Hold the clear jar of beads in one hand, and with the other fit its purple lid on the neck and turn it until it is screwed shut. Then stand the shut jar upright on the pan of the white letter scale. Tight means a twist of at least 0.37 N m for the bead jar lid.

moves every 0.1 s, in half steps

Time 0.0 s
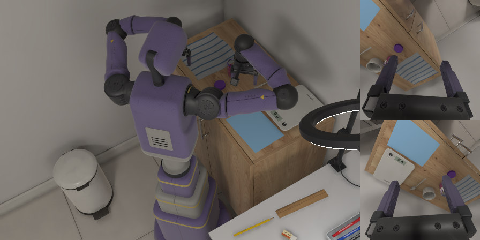C553 R521788501500600500404500529068e547757455 L462789534500600500404500529068e407749544

R496498498 L496500498
R496504498 L496504498
R497516499e503526510 L497516499e506532506
R497530499e504548514 L497532499e508558509
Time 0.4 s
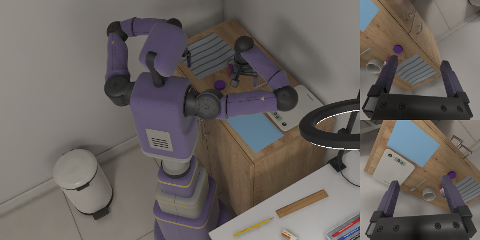C553 R521791501500600500404500529068e547759455 L462792534500600500404500529068e408752544

R497544499e504558511 L498544501e509568511
R497552499e504558507 L497552499e506568510
R498552497e504556507 L496552498e506566510
R498542497e502550508 L498544497e507556508
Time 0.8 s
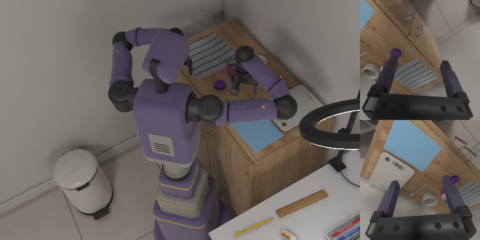C553 R521802501500600500404500530068e548772456 L462803534500600500404500529068e409767547

R496538498e503546510 L498538497e506550506
R497542499e503550510 L496540498e506554506
R497542499e503552510 L497542499e507558508
R496534498e503550512 L497536499e507552508
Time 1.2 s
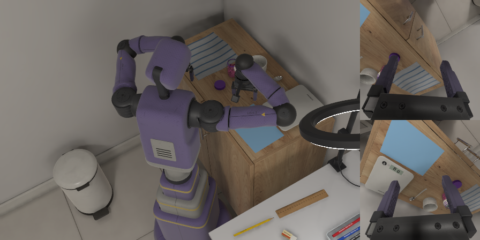C553 R521811501500600500404500529068e549783457 L462812534500600500404500529068e410778548

R496520498e504540514 L496520498e507538505
Le506518503
hold
hold
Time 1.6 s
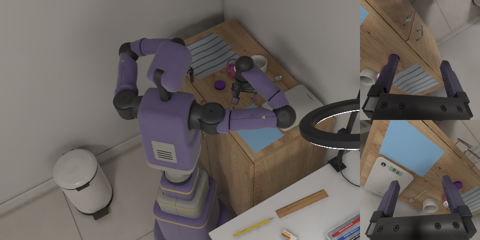C553 R521813501500600500404500529068e549787458 L462814534500600500404500529068e411783549

hold
hold
R498502504499502503500 L500502500500496500500
R496508509500504507500 L501504502499492498500e497496499
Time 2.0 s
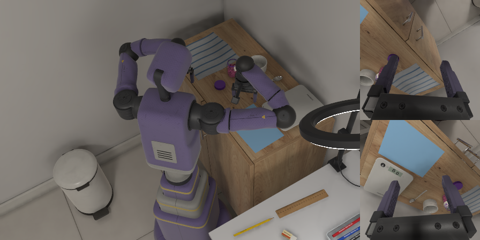C553 R521813502498600500405499530068e549787458 L462814534500600500404500527068e411783549

R495514519500508516500 L505506504499490498500e499490498
R494520529500512523500 L507506508497486499500
R492526537498514529500 L509508511497482499500e497492499
R490530543498514532500 L510512513496480498500e496486498
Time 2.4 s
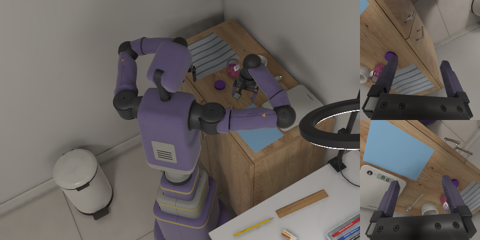C553 R520819509479598499410482539068e549789460 L464816536500600498401501516068e411781548

R491530544499516533500 L512512512496478498500e502494499
R491528544499516533500 L512510512496476498500e507502500
R491528544500516535500 L513512514497476499500
R493528543500518535500 L513512514499476498500
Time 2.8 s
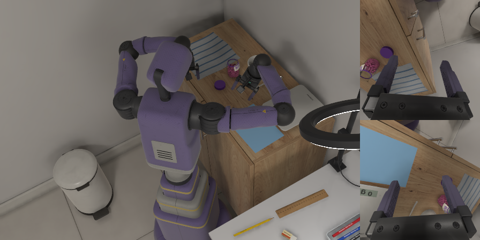C553 R518825519455589501423460550068e549791463 L468819540502600495400502498068e411780548

R494526541497518534500 L513512514498476497500
R493524536497516534500 L513512514496476498500
R497520530499516533500 L513512514496476498500
R497518523496518533500 L513512514496476498500
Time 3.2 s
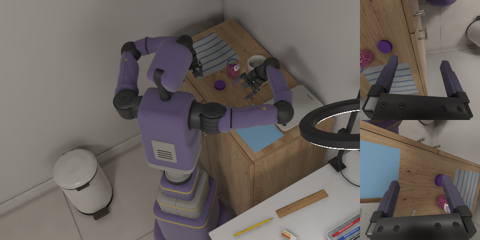C553 R518831527433574505442444560068e549795468 L471822543505600493402503479068e413782549

R497516518496518533500 L513512514496476498500
R498516517496518533500 L514512513496476498500
R501514518496518533500 L513512514497476499500
R501514518496516533500 L513512514497476499500
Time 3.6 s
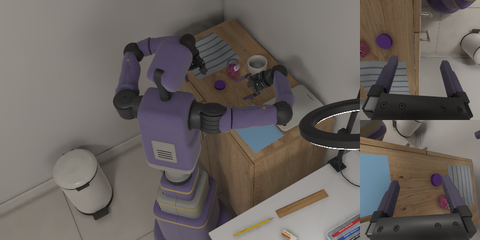C553 R519834531418556513467435568068e549798470 L475825547507599491408503461068e415784549

R498514517494516534500 L513512514498476497500
R500514516494518534500 L513512514498476497500
R500512516495518531500 L513512514496476498500
R500512516494520529500 L513512514496478498500
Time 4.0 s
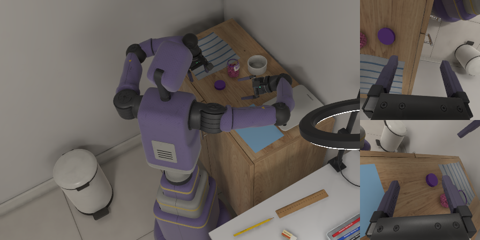C553 R519837536409534522493434574068e548803473 L478828550510599490417503445068e417786549

R501512513493522527500 L513512514496478498500
R500510512492526523500e494526494 L513512514497476499500
R499508510490528519500e495526484 L513512514497476499500
R500506507490530519500e495522480 L513512514498476497500
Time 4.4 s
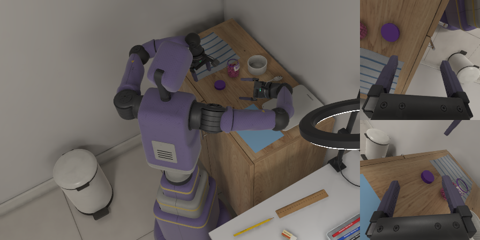C553 R520840539410520538519440577068e547808471 L482831554513599490428502431068e420788549

R500506507489532518500 L513512514498476497500
R501508509487532517500 L513512514496476498500
R501508509488532516500 L514512515496476498500
R500508507489532518500 L514512515497476499500
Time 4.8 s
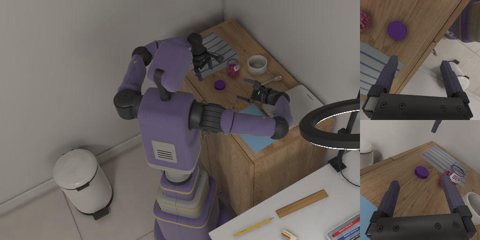C553 R520842541420513558545451574068e546812464 L485834558516598490442501418068e422790548

R501508506489532518500 L513514514499476498500
R501510506489532518500 L512514512498476497500
R501510506488532519500 L510516513498476497500
R501510506487532517500 L510518513498476497500
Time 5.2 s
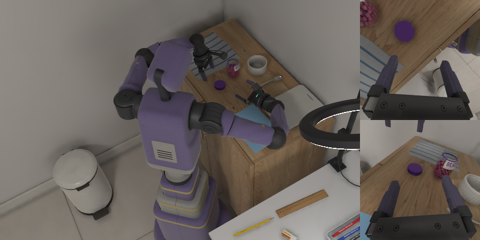C553 R521844543434509575568466564068e543818457 L488837561519598491458500409068e425792548

R501510506488530516500 L511520510500476496500
R503508505489530518500e477532476 L511520510500476496500
R503510505489532518500e474534476 L509520511500476496500
R503510505488532516500e475530480 L509520511500476496500
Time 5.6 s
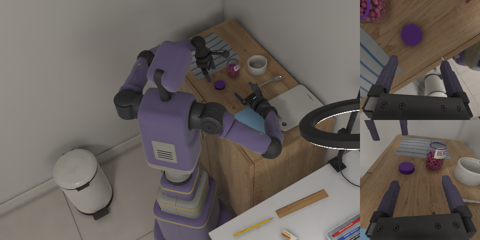C553 R523847545453509588585481548068e538823451 L491842564524597494476500403068e426795547

R503510505487532517500e477526484 L508520509500476496500
R502510503488532519500e479524487 L507518508501478497500
R502508503490528515500e482518492 L507516508501482497500
R502508503493522511500e486512496 L504512507501484497500
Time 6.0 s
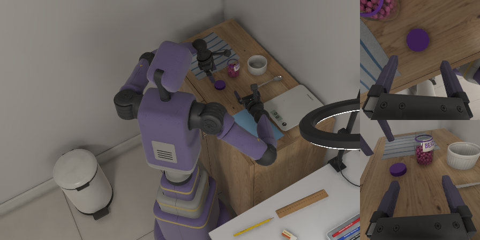C553 R524849546472513595596496529068e533828447 L493846566526596498491500400068e428797547

R501506502493516508500e493508500 L503510505499488498500
R500502500497510506500 L501508502499492498500
R499500498499506503500 L500502500
hold
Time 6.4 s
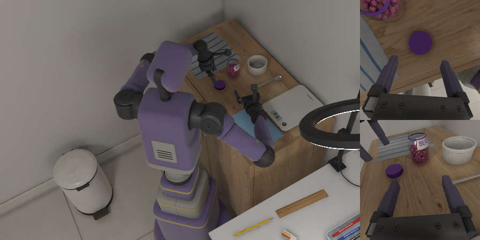C553 R524850547478514597598500522068e532829446 L494848567527596499497500400068e429798547

R496498498
L496498498
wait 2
R496496498 L495498496
R495496496 L493496495
hold
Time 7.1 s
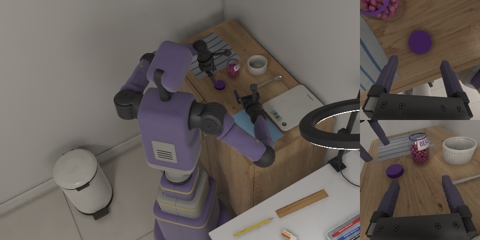C553 R524850546478514597597500522068e532829446 L494848567527596499496500400068e428798547

hold
hold
L502512496
L507528496
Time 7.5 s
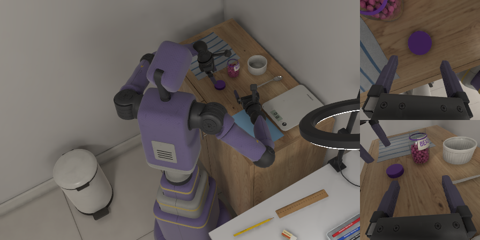C553 R524850546478514597598500522068e532829446 L495850567527596499496500400068e429799546

L512544497
L515556498
L512554497
L510542497
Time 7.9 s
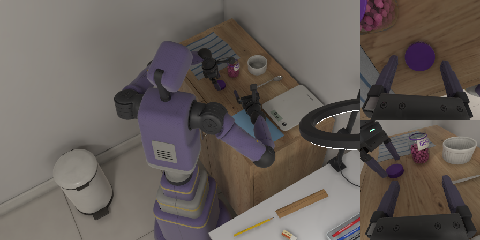C553 R524850546478514597598500522068e532829446 L498861567527596499496500400068e434805543

L505526497
L501512497
hold
L495500496
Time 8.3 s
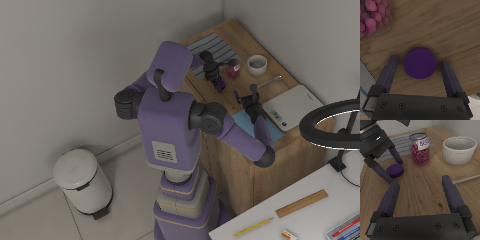C553 R524850546478514597597500522068e532829446 L499864567527596499496500400068e437807542

L495498496502500499460
L496498498502500499460
L496498498499498498460
L498498497499498498460
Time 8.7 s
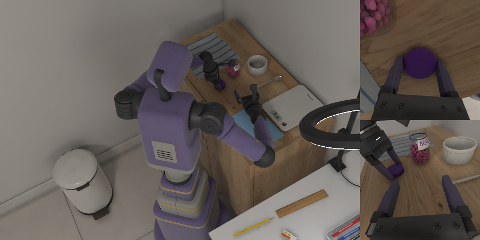C553 R524850546478514597598500522068e532829446 L499864567528596499497500400050e436807542

L496496498500500500490
L495498496500500500490
L495498496500500500490
L496498498
hold
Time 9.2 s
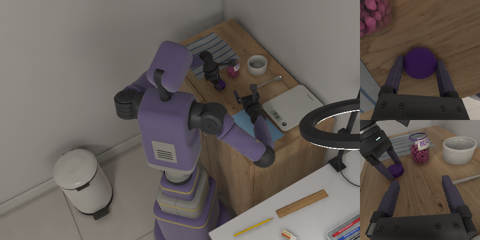C553 R524850546478514597598500522068e532829446 L499864567527596499497500400050e436807542

hold
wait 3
L496484498500504500500
L496468498500506500500
L495444496499510498500
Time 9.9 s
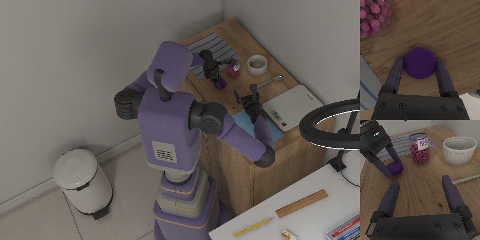C553 R524850546478514597597500522068e532829446 L499861567527596498494500400050e436806542

L496422498496516498500
L496406498492522498500
R497498499 L495400496492524498500
R495498507 L496408493489526497500
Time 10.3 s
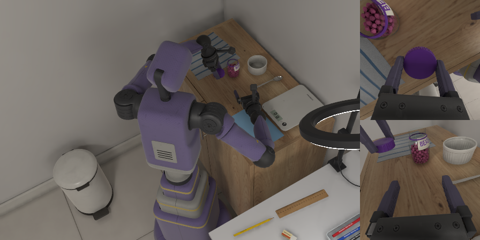C553 R524850546478514597597500522068e532829446 L499842567528595490480496402050e435797544

R494498517 L495424487488528495500
R491498533 L492450479487528494500
R486496547 L489476474487526494500
R485496557 L489494477491520496500
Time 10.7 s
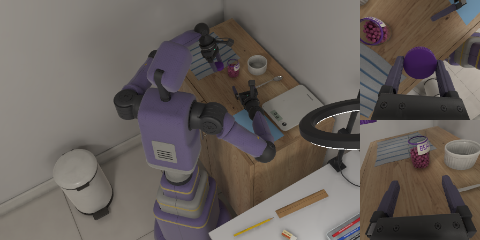C553 R522850554478514597597500522068e534830453 L498830563529593475460488409050e438792543

R482496561 L490502483494512497500
R483496558 L493502488e499500498
R485496550 Le503494498
R489496537
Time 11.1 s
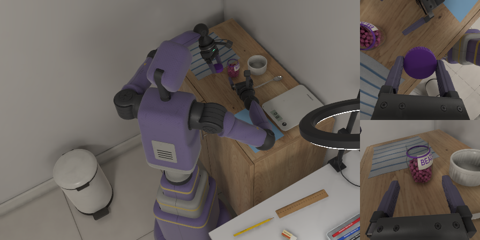C553 R519850567478514597598500522068e535831466 L498831562528591471455487412050e437792544

R491496524
hold
hold
hold
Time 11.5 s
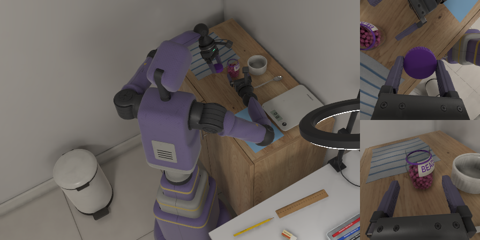C553 R518849570478514597597500522068e535831469 L498831562528591471455486412050e437792544

hold
hold
L494500494
R497498499
hold
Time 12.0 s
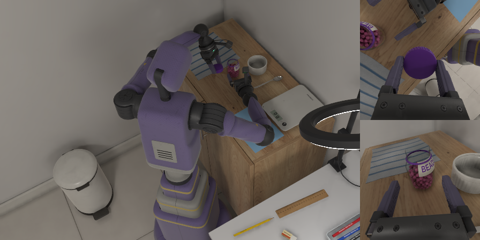C553 R518849570478514597597500522068e535831470 L497831561528591471455486412050e436792544

L495498496
hold
R497500499
R494506510
R492510526
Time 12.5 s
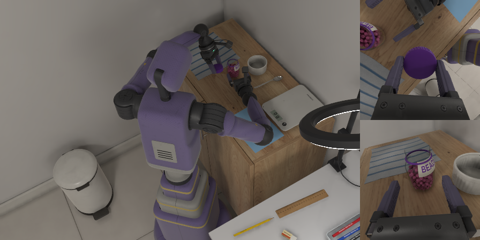C553 R518851572478514597598500522068e534831471 L498831561528592471455487412050e436792544

R488514544
R485518557
R485514557
R486508547
